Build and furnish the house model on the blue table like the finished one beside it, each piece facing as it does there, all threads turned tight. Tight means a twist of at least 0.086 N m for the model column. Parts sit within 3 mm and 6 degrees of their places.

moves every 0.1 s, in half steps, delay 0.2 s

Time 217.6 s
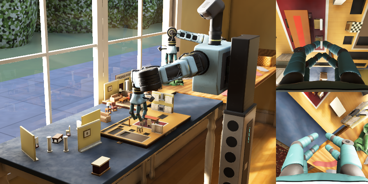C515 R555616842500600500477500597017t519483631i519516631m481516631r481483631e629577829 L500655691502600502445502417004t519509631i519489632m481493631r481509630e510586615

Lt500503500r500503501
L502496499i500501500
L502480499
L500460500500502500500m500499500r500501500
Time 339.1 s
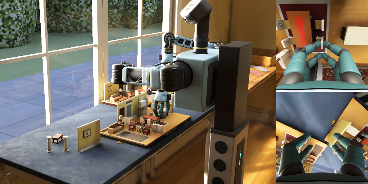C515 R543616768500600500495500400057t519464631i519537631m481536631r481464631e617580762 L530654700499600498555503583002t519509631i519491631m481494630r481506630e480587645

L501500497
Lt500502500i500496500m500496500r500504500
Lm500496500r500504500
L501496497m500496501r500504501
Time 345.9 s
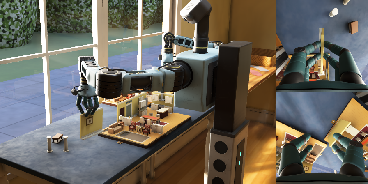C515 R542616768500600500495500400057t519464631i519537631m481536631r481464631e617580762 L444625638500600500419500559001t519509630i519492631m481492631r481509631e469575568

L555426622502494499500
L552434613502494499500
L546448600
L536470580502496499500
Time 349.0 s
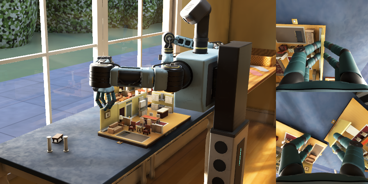C515 R542616768500600500495500400057t519464631i519537631m481536631r481464631e617580762 L460636675502600500415502553001t519509630i519492631m481492631r481509631e462578598

hold
L501500497
hold
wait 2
L501502497
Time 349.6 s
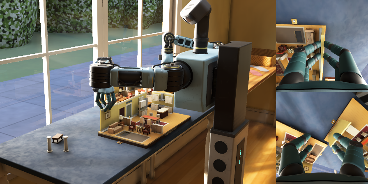C515 R542616768500600500495500400057t519464631i519537631m481536631r481464631e617580762 L460636675502600500415502553001t519509630i519492631m481492631r481509631e462578598

L501506497t500490496i500518491m500519490r500481490
Lt500496498i500506497m500507497r500493497
Lt500501500i500499500m500499500r500501500
Lt500503500i500497500m500497500r500503500
hold
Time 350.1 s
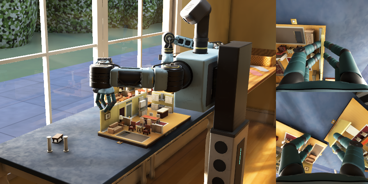C515 R542616768500600500495500400057t519464631i519537631m481536631r481464631e617580762 L460637675502600500415502553004t519510630i519491631m481491631r481510631e462579598

hold
L499496498i500499500r500501500
L501480497i500497500m500497500r500502500
L499462496t500501501i500497500r500502500
L485450489500498500500i500497500r500502500
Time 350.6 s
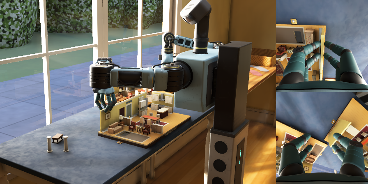C515 R542616768500600500495500400057t519464631i519537631m481536631r481464631e617580762 L460637675502600500415502553008t519513630i519489631m481488631r481512631e462578598

L464450480500494500500t500501501
L429468464500490500500
L398494448498484501500t500506500i500494500m500494500r500506500
L373518435499480503500t500515500i500486500m500486500r500514500e502504467
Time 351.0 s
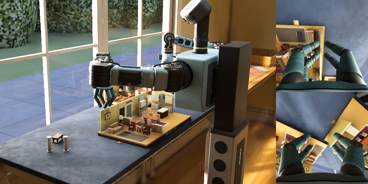C515 R543616768500600500495500400057t519464631i519537631m481536631r481464631e617580762 L456630673502600500414502551012t519514631i519486631m481486631r481514631e462576596

L360536429499478503500t500514500e501508476
L356546424499478503500i500490500m500490500r500510500
L356552424500478504500
L361560426500480504500
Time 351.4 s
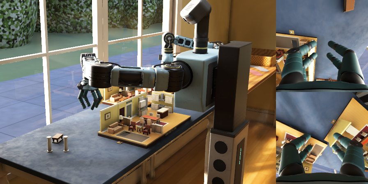C515 R542616768500600500495500400057t519464631i519537631m481536631r481464631e617579762 L436632663502600500409502542036t519527631i519475631m481475631r481525631e462577591

L370566433500480504500
L392572444500484504500
L421574458500488504500
L453568474
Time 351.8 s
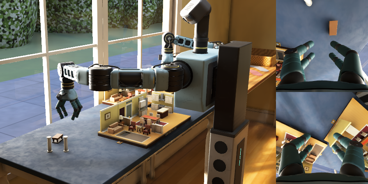C515 R542616768500600500495500400057t519464631i519537631m481536631r481464631e617579762 L413642652502600500405502531041t519529631i519472631m481472631r481528631e462582594

L478554487
L494534496
L499516498
hold
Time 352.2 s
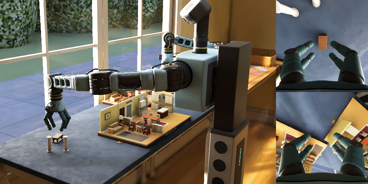C515 R542616768500600500495500400057t519464631i519537631m481536631r481464631e617579762 L404653648501600500404501527041t519529631i519472631m481472631r481528631e462586598

hold
L502500499
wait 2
L501518497
L503536497
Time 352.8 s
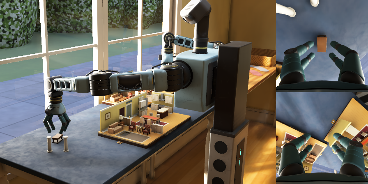C515 R542616768500600500495500400057t519464631i519537631m481536631r481464631e617579762 L404654648500600500404500527041t519529631i519472631m481472631r481528631e462587598

L503546497
L504542499
L502526499
hold
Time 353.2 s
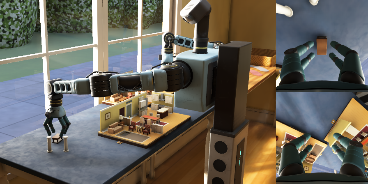C515 R542616768500600500495500400057t519464631i519537631m481536631r481464631e617579762 L404660647500600500404500527041t519529631i519472631m481472631r481528631e462589599

hold
Lt500494500i500505500m500505500r500495500
Lt500490500
Lt500495500m500505500r500495500
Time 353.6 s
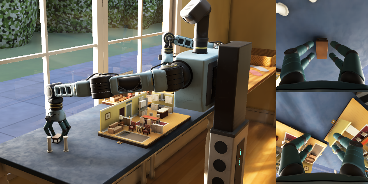C515 R542616768500600500495500400057t519464631i519537631m481536631r481464631e617579762 L404662648500600500404500527041t519529631i519472631m481472631r481528631e462590600

Lt500495500i500505500m500505500r500495500
Lt500497500i500505500m500505500r500495500
Lm500505500
Lt500497499i500504499m500504499r500496499
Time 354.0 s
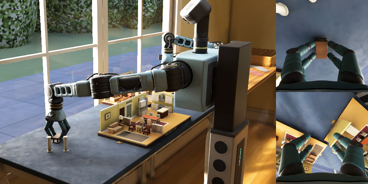C515 R542616768500600500495500400057t519464631i519537631m481536631r481464631e617579762 L404662648500600500404500527029t519521631i519477631m481477631r481522631e462590600

Lt500493498i500510497m500510497r500490497
Lt500489496i500516494m500516494r500484494
Li500517494m500516494r500484494
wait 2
L502480499
L504456499
L515422500
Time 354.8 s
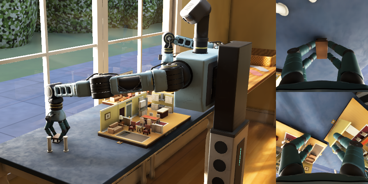C515 R542616768500600500495500400057t519464631i519537631m481536631r481464631e617579762 L404662648500600500404500527025t519519631i519479631m481479631r481520631e462590600

L533398502500502500500
L566388508500506500500
L598392513500512500500
L627408516499516498500
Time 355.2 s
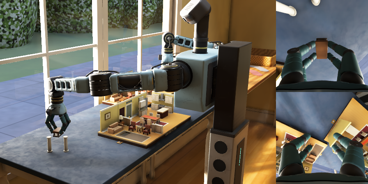C515 R542616768500600500495500400057t519464631i519537631m481536631r481464631e617579762 L407650648499600500404499528025t519519631i519479631m481479631r481520631e462583593

L646424519499518498500
L654438520499518498500e510474455
L660446522499518498500e508476471
L660448522500518496500e506476483
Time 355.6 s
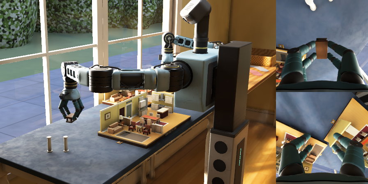C515 R542616768500600500495500400057t519464631i519537631m481536631r481464631e617579762 L427635651498600500407498536025t519519631i519479631m481479631r481520631e463578582

L662450522500520496500
L662456522500520496500
L659464520499518496500
L646492519499516496500
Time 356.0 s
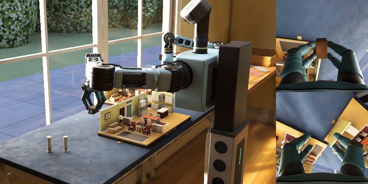C515 R542616768500600500495500400057t519464631i519537631m481536631r481464631e617580762 L453627655499600501411498546025t519519631i519479631m481479631r481520631e464574579

L628522518499516498500
L598566515501512497500
L573602510501508497500
L545622504e494542524
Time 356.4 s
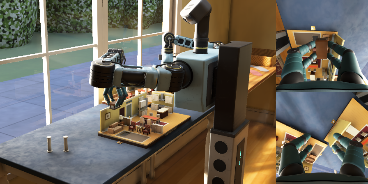C515 R543616768500600500495500400057t519464631i519537631m481536631r481464631e617580762 L476626659499600500416499554025t519519631i519479631m481479631r481520631e463574584

L523624499501504497500
L510606498
L503586497
L503560497500500500500
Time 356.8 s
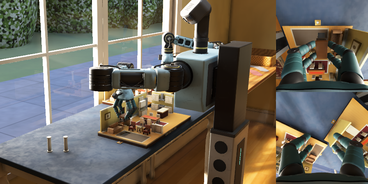C515 R542616768500600500495500400057t519464631i519537631m481536631r481464631e617579762 L483645660500600500417500556025t519519631i519479631m481479631r481520631e462581587

L501538497
L501520497
L502510499
L501506497
